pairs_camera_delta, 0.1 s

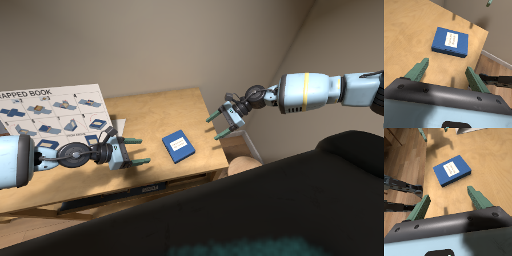R 92 2 563, -73 56 39, -27 -76 58, 90. L -200 92 519, 64 8 76, 52 69 -51, 90. Base. Camera 572, 0 -61 -79

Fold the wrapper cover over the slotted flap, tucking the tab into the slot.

done
